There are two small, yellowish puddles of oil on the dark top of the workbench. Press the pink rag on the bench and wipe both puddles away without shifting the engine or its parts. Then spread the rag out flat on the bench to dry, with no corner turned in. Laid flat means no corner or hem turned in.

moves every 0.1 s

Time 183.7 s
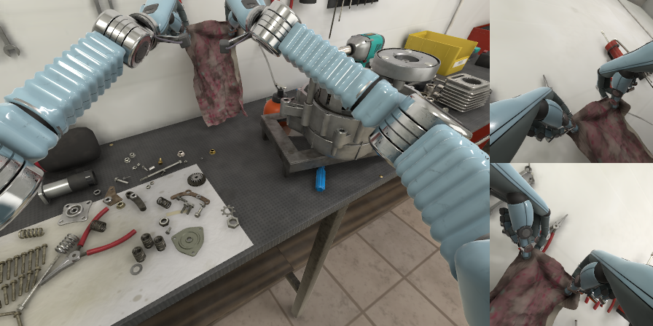C541 R490543429483580558473440575000t517583625i518594628m507570580r490565558l478562551e560553323 L463543420526578557503559419000t517418625i517403628m506442580r491442563l479439552e429546293 E481541

hold
hold
hold
R503500501500501499500 L503500500500501499500
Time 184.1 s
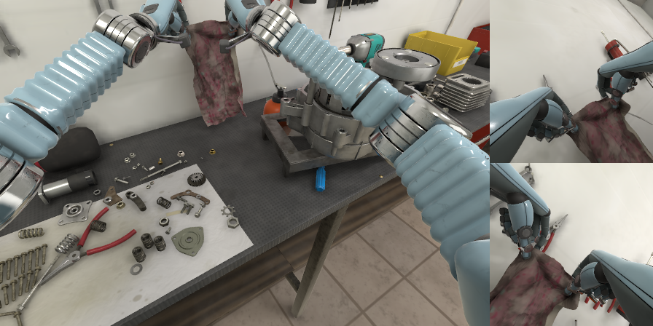C541 R491543429483580558473440575000t517583625i518594628m507570580r490565558l478562551e560553323 L463543420526578557503559419000t517418625i517403628m506442580r491442563l479439552e429546293 E481541

R505502503500502497500 L507501502499502498500
R508504506500504495500 L511504503498504497500
R511506507500504494500 L513506503498505496500
R511510505499504494500 L512510502499504495500
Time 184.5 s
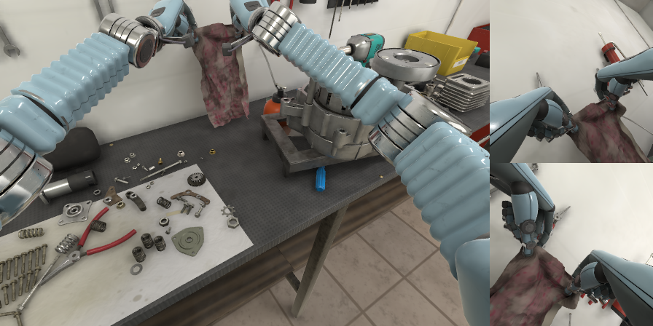C541 R495546431492581558472442577000t517583625i518594628m507570580r490565558l478562551e559552323 L468545421533577554501557418000t517418625i517403628m506442580r491442563l479439552e432544294 E481541

R511515503499504495500 L512513500499504496500
R508520499500502497500 L508519497499503498500
R505522495 L505520494
R503522492500501499500 L504521492
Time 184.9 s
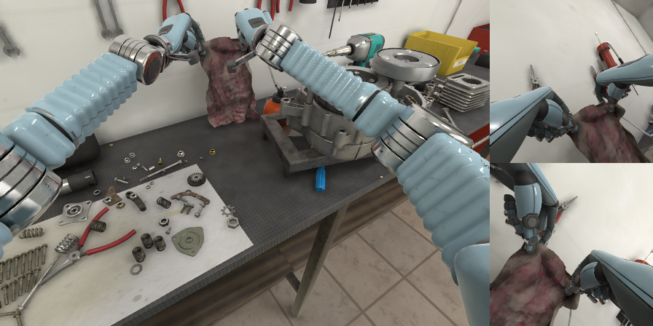C541 R499555431497582558472444578000t517583625i518594628m507570580r490565558l478562551e561556321 L472554419537577552500556417000t517418625i517403628m506442580r491442563l479439552e433548294 E481541

R501521489499501499500 L503519490e491521494
R499519487498500499500 L500518487499499500500
R499516486498500499500 L498516486498499500500
R497514484497500499500 L497513484498499500500
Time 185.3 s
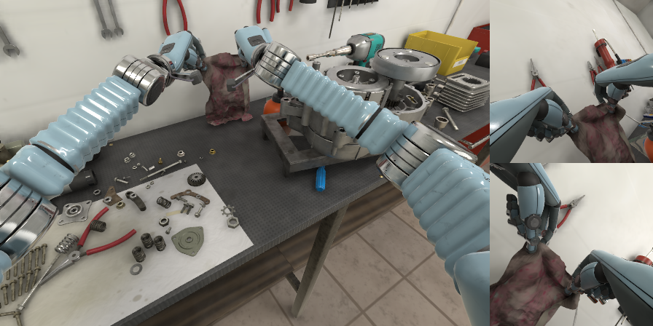C541 R498563425499583556472446579000t517583625i518594628m507570580r490565558l478562551e564562319 L472561414536578551501554416000t517418625i517403628m506442580r491442563l479439552e429558291 E481541

R496513483497500499500e508503496 L497512483498499501500
R496512483497500499500 L496512483498498501500
R497512483496500499500 L496512483498498501500
R496511485497500499500 L497511485498499501500
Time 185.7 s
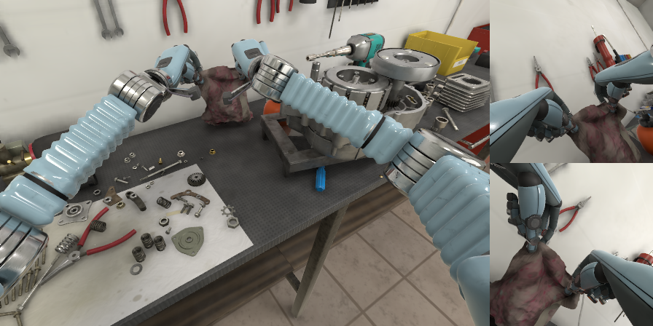C541 R497569417500586552471450582000t517583625i518594628m507570580r490565558l478562551e567564317 L470567406534580550502552415000t517418625i517403628m506442580r491442563l479439552e424567286 E481541

R496509487497500499500 L498510487498499501500
R497507491 L498507491498499500500
R499504494499500499500 L499504494
hold
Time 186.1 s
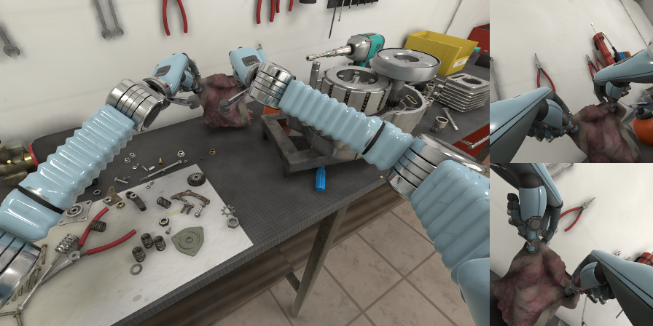C541 R496572414501587550470453583000t517583625i518594628m507570580r490565558l478562551e568566317 L469570403533581548503550414000t517418625i517403628m506442580r491442563l479439552e422571283 E481541

hold
hold
hold
hold
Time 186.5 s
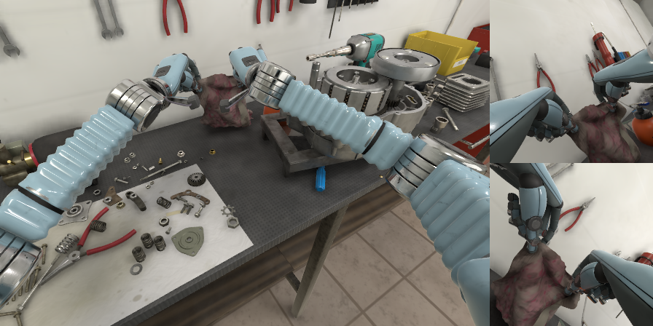C541 R496572414501587550470453583000t517583625i518594628m507570580r490565558l478562551e568566317 L469570403533581548503550414000t517418625i517403628m506442580r491442563l479439552e422571283 E481541

hold
hold
R501499500t500517492i504477491
R502499500t500513495i503482494r500500499l500501499
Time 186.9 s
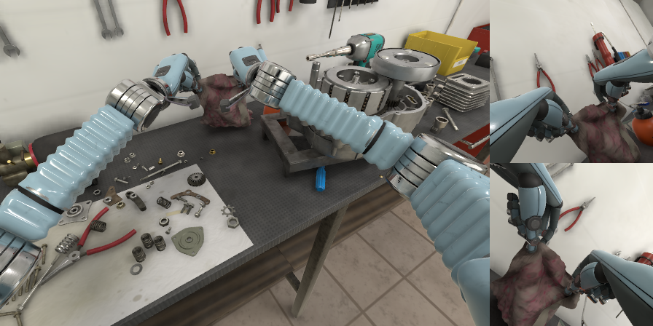C541 R496572414501587550470453583000t518583625i518594628m507569580r490565558l478562551e568565317 L469570403533581548503550414000t517418625i517403628m506442580r491442563l479439552e422571283 E481541

R503499501500501500500t500509497i502486496
R504500501t499507497i501489497m501499496
R505499502500502499500m500499496l501500500
R505499502500502499500t499507498i501491498m501499496
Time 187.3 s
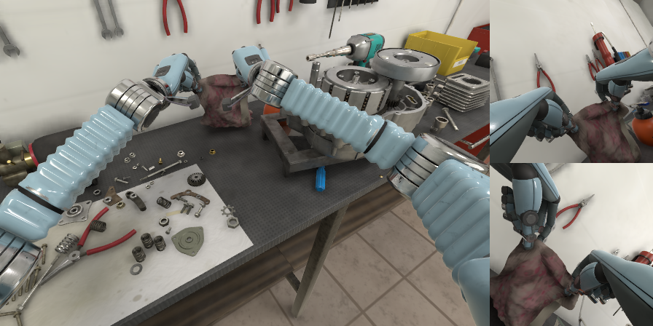C541 R498572415502587550472453584000t518582626i519594628m506567579r490565557l478563550e568565316 L469570403533581548503550414000t517418625i517403628m506442580r491442563l479439552e422571283 E481541

R504499502t499506498i500492498m501499496r500500501l501499501
R505499502500501500500i500493498r500499503l501499502
R504499501500502499500t499506498m501499496r500499504l502499503
R503499501i501494498r500499505l502499504
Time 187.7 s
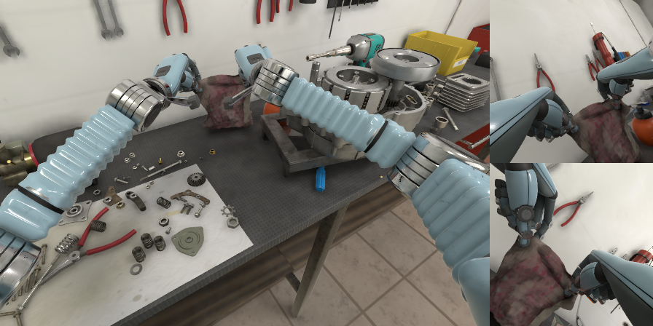C541 R500571415504587549473453584000t518581626i518594629m506567579r490564560l479562553e569565317 L469570403533581548503550414000t517418625i517403628m506442580r491442563l479439552e422571283 E481541

Rt499505498r500499504
Rr500499504l501500503
Rm501500497r500500503l501500502
Rr500500503l501500502
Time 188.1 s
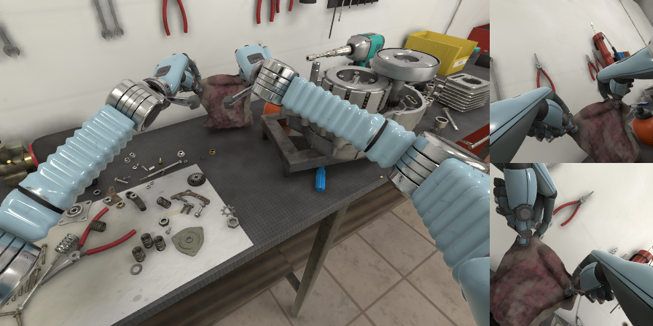C541 R500571416504587549473453584000t518581626i518594629m506566580r491563564l479561557e569565317 L469570403533581548503550414000t517418625i517403628m506442580r491442563l479439552e422571283 E481541

Rm501501498l501500502
hold
Rr500500501
Ri500495498m501502498
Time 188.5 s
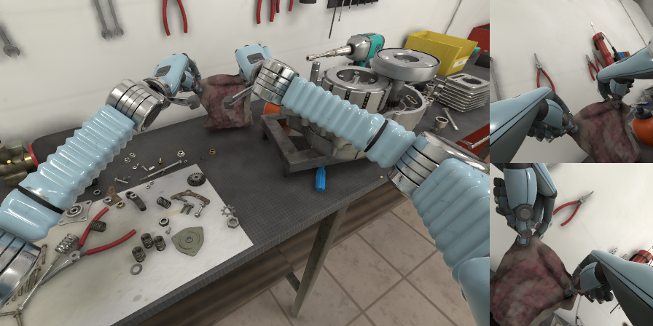C541 R500571416504587549473453584000t518581626i518594629m506566580r491563566l479561559e569565317 L469570403533581548503550414000t517418625i517403628m506442580r491442563l479439552e422571283 E481541

R501500500
R503500501r499500501
R504499501i501494499
R504499502l501500501
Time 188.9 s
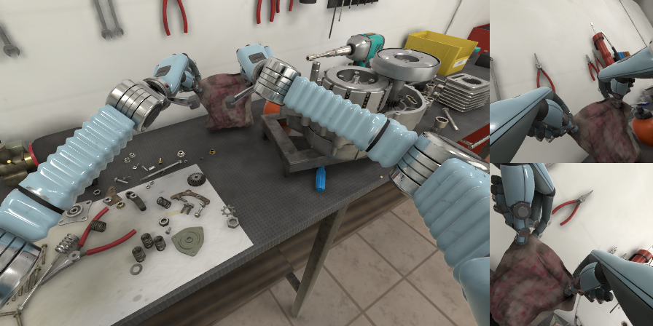C541 R501571416504587549473453584000t519582626i518595629m506566580r490563567l479561559e569565316 L469570403533581548503550414000t517418625i517403628m506442580r491442563l479439552e422571283 E481541

R505499502500501500500
R506499502
R506499502
R506500502501501500500
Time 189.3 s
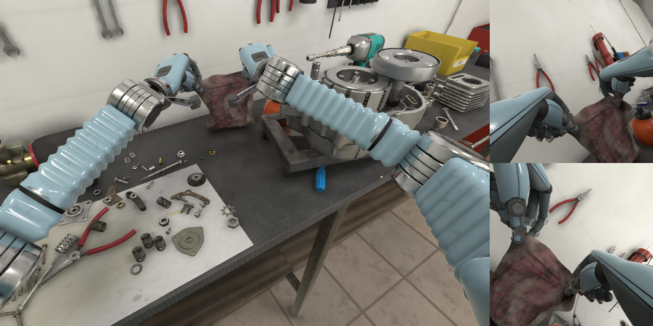C541 R502571417504587549474453584000t519582626i518595629m506566580r490564568l479561560e570564316 L470570403533581548503550414000t517418625i517403628m506442580r491442563l479439552e422571283 E481541

R506500502
hold
R504500502
hold
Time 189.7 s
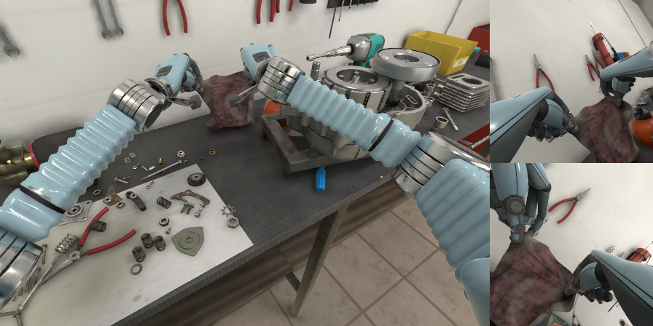C541 R503571417504586550474453584000t519582626i518595629m507566580r490564568l479561560e570565316 L470570403533581548503550414000t517418625i517403628m506442580r491442563l479439552e422571283 E481541

R504500501
hold
hold
hold
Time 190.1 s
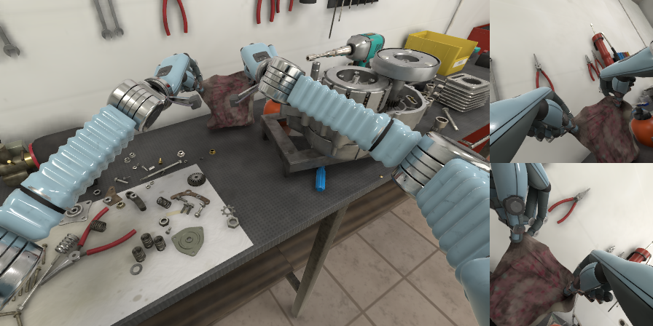C541 R503571417504586550474453584000t519582626i518595629m507566580r490564568l479561560e570565316 L470570403533581548503550414000t517418625i517403628m506442580r491442563l479439552e422571283 E481541

R502501500t498506498i501492498
R500501499t498511496i502486495m501501497r500500499l501500499
R498501498t499517493i504478492m501500496r500500497l501500497
R496501497t499521490i505474489r500500496
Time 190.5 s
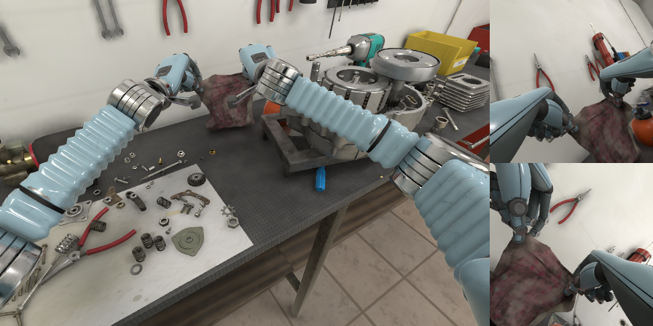C541 R502571416505586550474453584000t519582626i518594629m507567580r490563566l479561558e569565316 L469570403533581548503550414000t517418625i517403628m506442580r491442563l479439552e422571283 E481541

R494501497500499500500m500499496r500500496l501500497
R493501496m500499496r500500496l500500497
R494501497l500500497
R496501497m501499496r499500496l500500497
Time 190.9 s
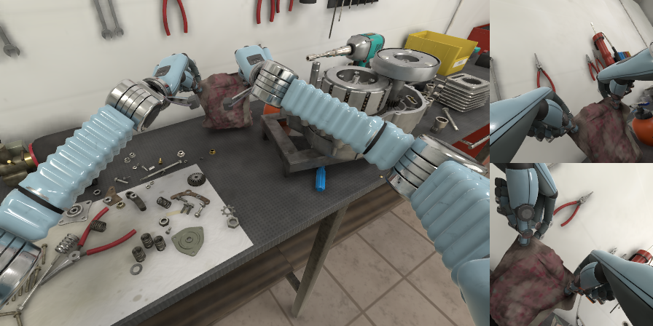C541 R500572415504586550473453584000t519584625i518594629m507567579r491563561l479561554e568566316 L469570403533581548503550414000t517418625i517403628m506442580r491442563l479439552e422571283 E481541

R498500498l501501497
R499499499r499501497
Rl500501498
Rm500499496r500502498
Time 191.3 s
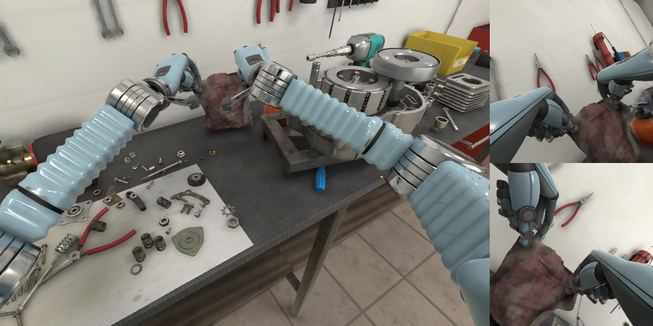C541 R499572415504587550473453584000t519584625i518594629m507567579r490564558l478562552e568566316 L469570403533581548503550414000t517418625i517403628m506442580r491442563l479439552e422571283 E481541

hold
hold
Rt499518492i505475489m500499497
Rt499511495i504483493m500500498r500500502l501500502
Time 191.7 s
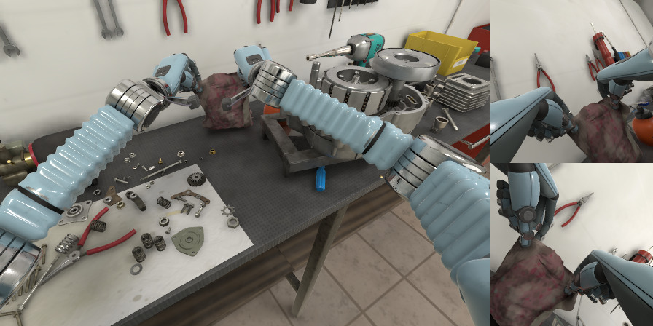C541 R499572415504587550473453584000t519584625i518594629m507568578r490565557l478562551e568566316 L469570403533581548503550414000t517418625i517403628m506442580r491442563l479439552e422571283 E481541

Rt498499499i501499497m500500501r500499508l502498505
Rt498491501i499510498m500501503r500497510l501499507
Rt498490502i499512498r500499510l501499505
Rt497490502i498512500m500500502
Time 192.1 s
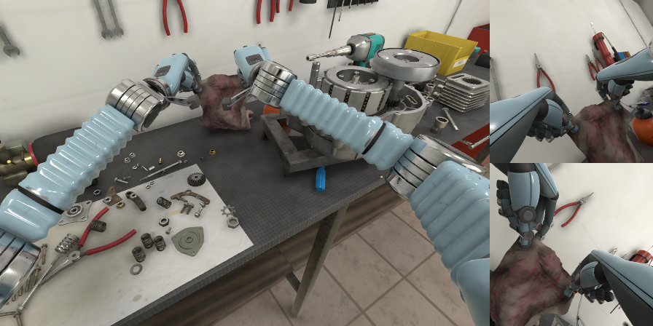C541 R499572415504586550473453584000t518576626i517604627m507569580r491563568l479561558e568566316 L469570403533581548503550414000t517418625i517403628m506442580r491442563l479439552e422571283 E481541

Rt498496501i499505500m500500502r500500503l501500502
R500501500t498498501i499499500r500500503l501500504
Rt499500499i501493499m500501499r499500500l501500502
Rt499503499i502488498m500500496r500500497l501500498
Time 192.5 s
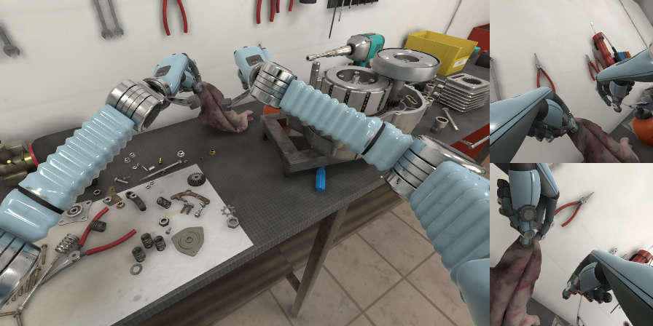C541 R499572415504586550473453584000t519577626i517604627m506567581r490563571l479561561e568566316 L469570403533581548503550414000t517418625i517403628m506442580r491442563l479439552e422571283 E481541

R501500499t498505499i503483497m501499496
Rt497495501i499503501m501502501r500500502l501500502
Rm501502501r500500503l501500502
hold
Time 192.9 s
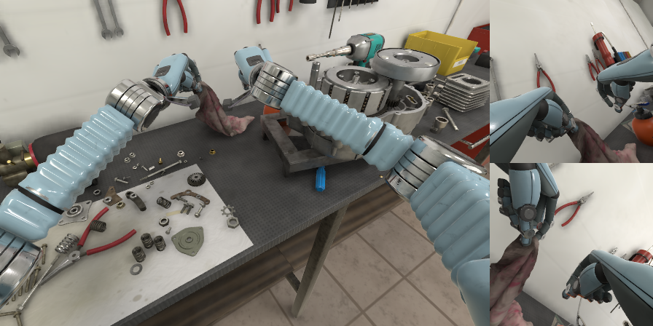C541 R499572415504586550473453584000t518575627i517603627m507568581r491562571l479561561e568566316 L469570403533581548503550414000t517418625i517403628m506442580r491442563l479439552e422571283 E481541

Rm500502500r500501501l501500502
hold
hold
hold
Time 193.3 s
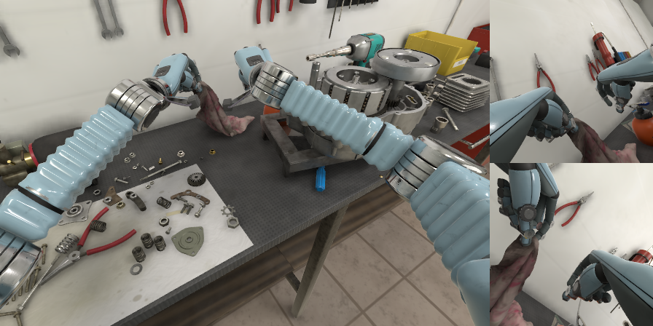C541 R499572415504586550473453584000t517573627i516606628m507569581r491563572l480561563e568566316 L469570403533581548503550414000t517418625i517403628m506442580r491442563l479439552e422571283 E481541

hold
hold
R500499500 L500499500
R501496499499499501500t499494502i500510500 L500494500500501501500
